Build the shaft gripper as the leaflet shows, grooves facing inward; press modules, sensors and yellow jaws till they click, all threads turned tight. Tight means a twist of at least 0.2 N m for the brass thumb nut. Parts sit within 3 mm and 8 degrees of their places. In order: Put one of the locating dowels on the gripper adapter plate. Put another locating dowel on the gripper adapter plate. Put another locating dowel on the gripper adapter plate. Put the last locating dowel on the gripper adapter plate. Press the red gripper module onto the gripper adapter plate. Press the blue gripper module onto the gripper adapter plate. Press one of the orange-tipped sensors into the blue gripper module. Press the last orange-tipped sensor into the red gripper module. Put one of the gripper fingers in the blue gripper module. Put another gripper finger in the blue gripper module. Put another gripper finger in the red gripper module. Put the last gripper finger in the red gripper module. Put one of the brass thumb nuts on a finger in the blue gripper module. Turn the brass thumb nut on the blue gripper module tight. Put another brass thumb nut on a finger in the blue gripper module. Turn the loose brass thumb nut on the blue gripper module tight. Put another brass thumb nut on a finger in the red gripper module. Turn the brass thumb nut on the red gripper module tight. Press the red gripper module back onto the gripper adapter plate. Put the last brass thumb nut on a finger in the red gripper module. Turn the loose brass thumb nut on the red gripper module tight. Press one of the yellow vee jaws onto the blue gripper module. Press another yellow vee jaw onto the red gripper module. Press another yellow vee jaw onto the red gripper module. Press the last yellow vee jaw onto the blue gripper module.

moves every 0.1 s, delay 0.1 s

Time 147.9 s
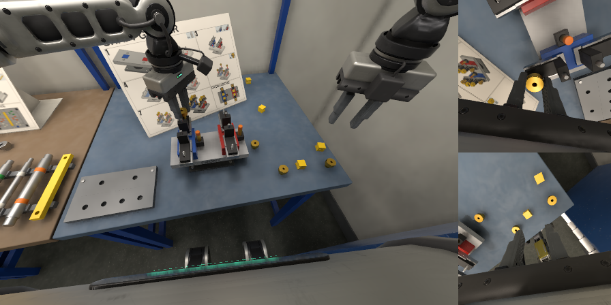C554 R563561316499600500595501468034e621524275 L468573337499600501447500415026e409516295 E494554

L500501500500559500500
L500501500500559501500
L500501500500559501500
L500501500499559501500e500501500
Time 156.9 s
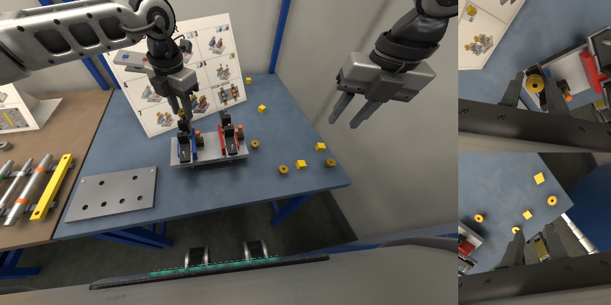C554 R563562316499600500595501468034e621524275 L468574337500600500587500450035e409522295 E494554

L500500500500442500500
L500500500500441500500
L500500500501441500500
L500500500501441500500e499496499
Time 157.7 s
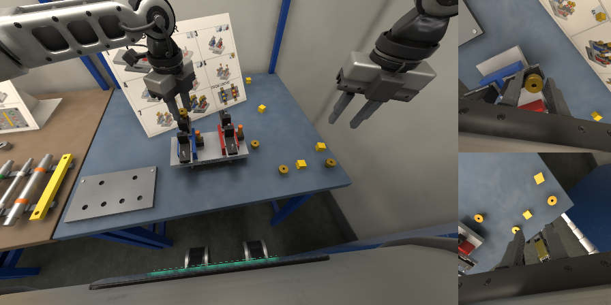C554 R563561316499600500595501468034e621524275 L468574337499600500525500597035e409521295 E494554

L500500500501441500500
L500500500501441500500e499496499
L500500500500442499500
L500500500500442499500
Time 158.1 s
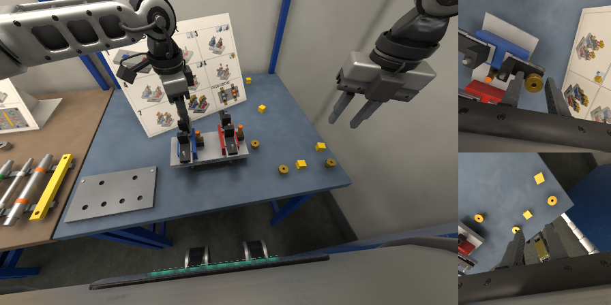C554 R563561316499600500595501468034e621524275 L468574337499600501451499587035e409520295 E494554

L500501500500441500500
L500500499500441500500
L500500500500441500500e500493499
L500500500501441500500
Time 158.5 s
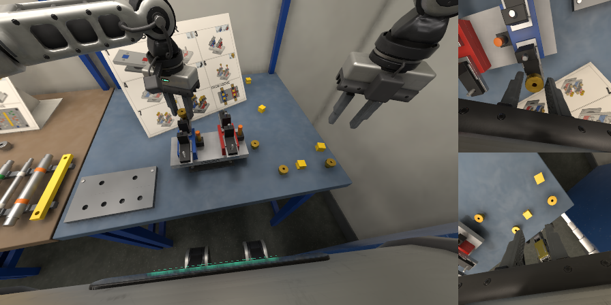C554 R563562316499600500595501468034e621524275 L468574337500600500402500519035e409520295 E494554

L500500500501441500500
L500500500500442500500
L500500500500441500500
L500500500500441500500
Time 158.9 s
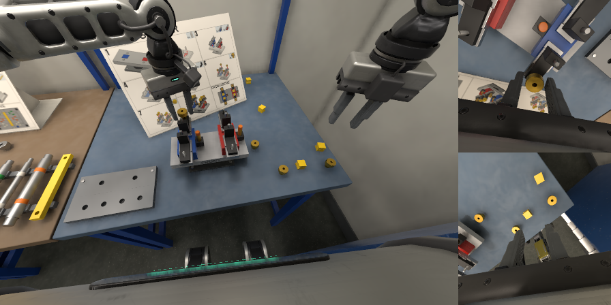C554 R563561316499600500595501468034e621524275 L468574337499600501423500437035e409517295 E494554

L500500500500441499500
L500500500500444499500
L500500500500459500500
L500500500500476500464
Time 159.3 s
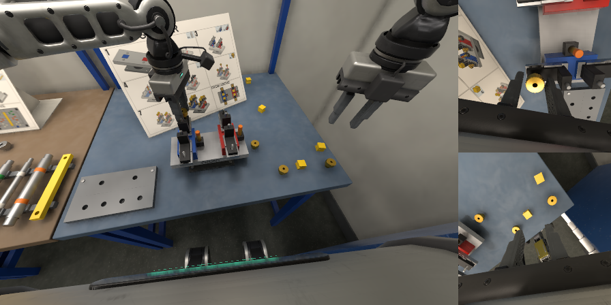C554 R563561316499600500595501468034e621524275 L468574337500600500495500400035e409517295 E494554

L500500500500489500500
hold
hold
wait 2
L500500501500524500500
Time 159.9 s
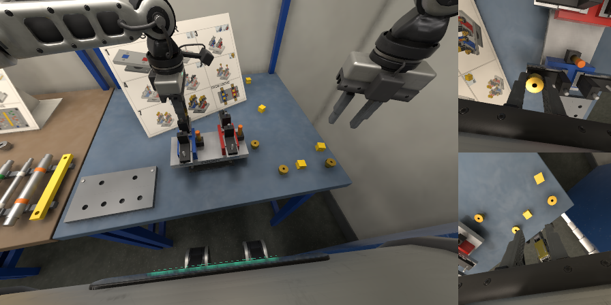C554 R563561316499600500595501468034e621524275 L468574337500600500509500400026e409516295 E494554

L500500501500549500500
L500500501500558500500
L500500500500559500500
L500500500500559500500e500500500
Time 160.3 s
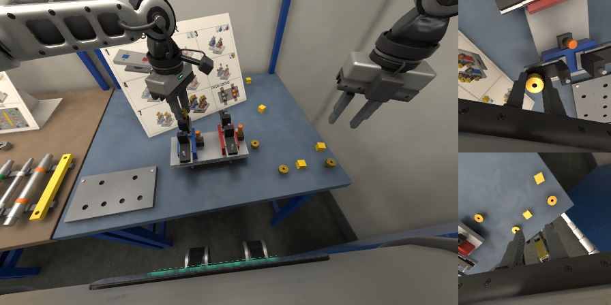C554 R563561316499600500595501468034e621524275 L468574337500600500455500411026e409518295 E494554

L500500500500559501500
L500500500500559501500
L500500500500559501500
L500500500500559500500
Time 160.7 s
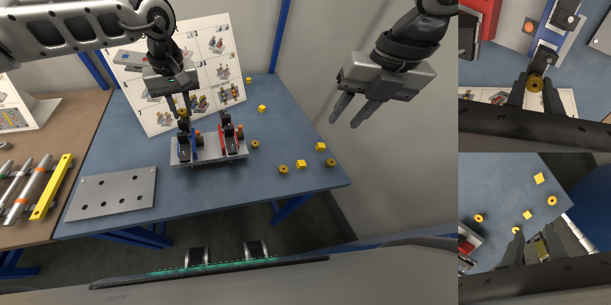C554 R563561316499600500595501468034e621524275 L468574337500600501403500478026e409518295 E494554

L500500500499559501500
L500500500499559501500
L500500500500559500500
L499500500500559500500
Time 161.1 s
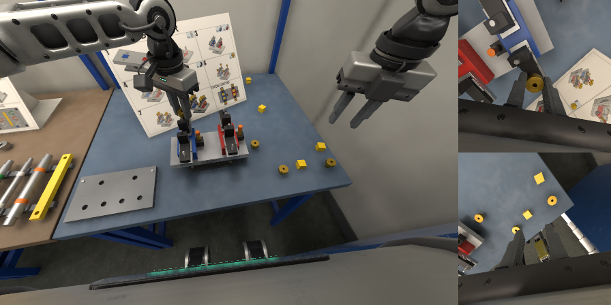C554 R563561316499600500595501468034e621524275 L468574337500600500427500569026e409520295 E494554

L499500500500559500500e500499500
L499500501500559501500
L499500501500559501500
L499500501500559500500
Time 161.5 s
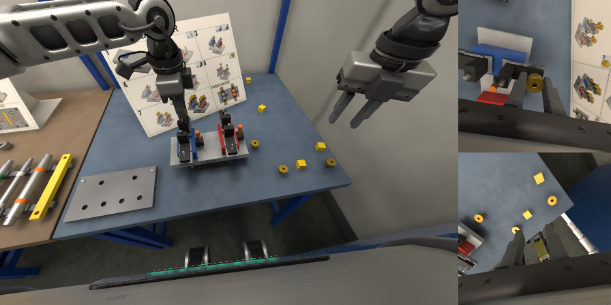C554 R563561316499600500595501468034e621524275 L468574337500600500495500600026e409520295 E494554

L499500501500558500500
L499500501500558501500
L499500501500559501500
L500500501500559501500
